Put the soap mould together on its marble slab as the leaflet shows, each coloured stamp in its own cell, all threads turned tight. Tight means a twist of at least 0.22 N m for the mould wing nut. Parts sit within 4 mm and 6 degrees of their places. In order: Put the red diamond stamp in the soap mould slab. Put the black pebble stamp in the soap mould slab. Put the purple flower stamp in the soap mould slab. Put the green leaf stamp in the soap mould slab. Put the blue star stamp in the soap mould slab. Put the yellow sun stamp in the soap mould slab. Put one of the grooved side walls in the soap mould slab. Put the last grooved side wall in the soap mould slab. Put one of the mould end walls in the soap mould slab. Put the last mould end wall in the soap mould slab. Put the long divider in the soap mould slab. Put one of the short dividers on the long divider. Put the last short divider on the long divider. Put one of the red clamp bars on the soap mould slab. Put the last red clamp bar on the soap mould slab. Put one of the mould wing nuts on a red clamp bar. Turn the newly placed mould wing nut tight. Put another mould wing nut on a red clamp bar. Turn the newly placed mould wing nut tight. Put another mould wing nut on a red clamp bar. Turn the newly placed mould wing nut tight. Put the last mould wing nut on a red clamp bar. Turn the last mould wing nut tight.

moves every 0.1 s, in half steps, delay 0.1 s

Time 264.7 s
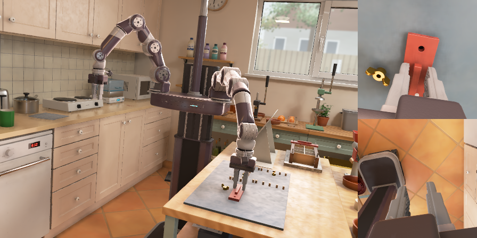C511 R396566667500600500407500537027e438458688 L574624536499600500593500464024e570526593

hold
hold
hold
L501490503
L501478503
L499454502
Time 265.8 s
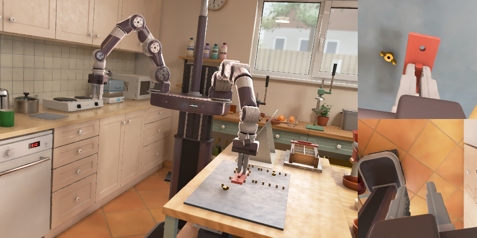C511 R396566667500600500407500537027e438458688 L575603537499600498593500463009e571505597

L559460555502524501500
L581480573503532499500
L593492584503536499500
L596498591502538501500
L596498591500540500500
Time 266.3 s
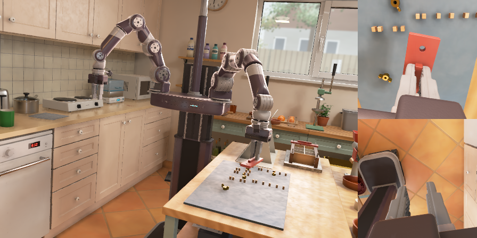C511 R396566667500600500407500537027e438458688 L595596554499600499580500439009e583491607

L596498591501540498500
L596498591501540498500
L597498589500540500500
L596498588502538501500
L596498588503538499500
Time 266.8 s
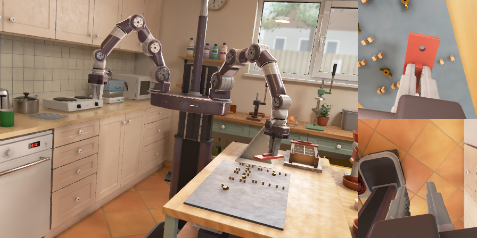C511 R396566667500600500407500537027e438458688 L621596578498600499552500414009e599485619

L597498589501538498500
L597498589501540498500
L596498591501540498500
L596498588501538498500
L596498588501538498500
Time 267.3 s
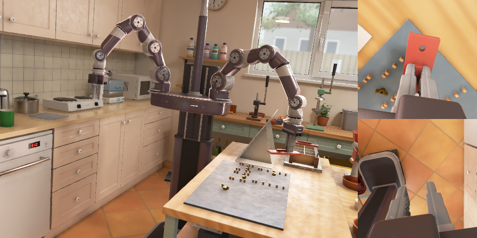C511 R396565667500600500407500537027e438458688 L647596602499600499517499401009e614486632

L597498589501538498500
L598498587499538497500
L598498587499538497500
L592500586501538498500
L584504580501536498500
